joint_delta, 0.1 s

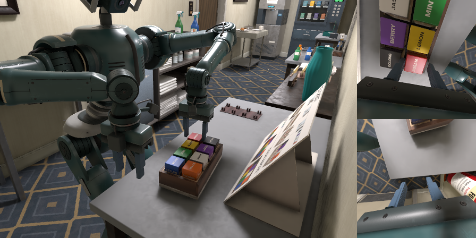R joints 114 67 -112 121 -83 85 -46, 381 -287 148, 1 0 -100, 99 13 1, 49. L joints 104 20 -111 110 -83 71 4, 380 40 87, 1 1 -100, -99 -13 -1, 56. Torso joints 354. Base. Camera 732 -622 516, -48 76 -44, 84 55 2

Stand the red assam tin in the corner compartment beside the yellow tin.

L499501499496499500495493 B500500500
